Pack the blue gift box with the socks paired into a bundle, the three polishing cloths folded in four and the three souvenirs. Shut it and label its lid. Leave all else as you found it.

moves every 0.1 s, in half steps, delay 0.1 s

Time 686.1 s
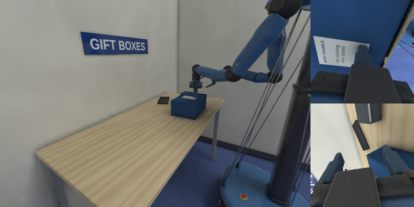C519 R615566594433553551542585468090e715545513 L583588545500600500585500447000e622532474

L500502500
L500500500
L500496500
L497490502
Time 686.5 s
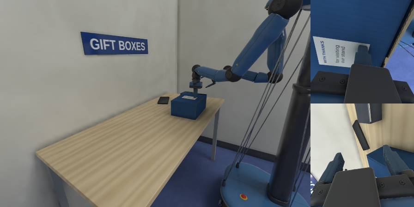C519 R615566594433553551542585468090e715545513 L583588544500600500585500447000e622532474

L484488509
L471492518
L464498522
L466500521
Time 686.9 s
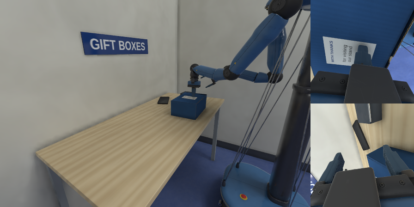C519 R615566594432553552542585468090e715545513 L579586547500600500585500447000e620530477

L478506513
L492508503
L502506499
L502504499
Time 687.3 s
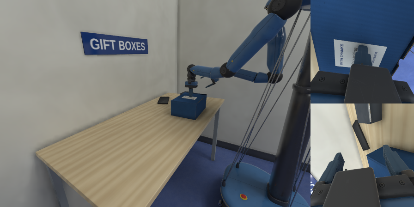C519 R615566594433553551542585468090e715545513 L575588550500600500585500447000e616526481

hold
L502502499
L502496499
L498490501
